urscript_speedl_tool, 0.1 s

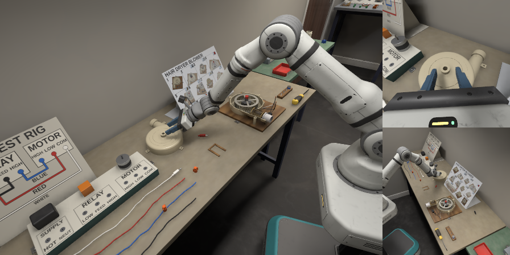R -152 616 742, -84 54 6, 7 0 100, 45. Base. Camera 701, -5 64 77, 100 8 0

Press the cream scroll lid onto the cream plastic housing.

speedl(in_tool([0.000, 0.000, 0.000, 0.00, 0.00, 0.00]), a=5)
rq_move(151)
set_base([0.000, 0.000, 0.00])
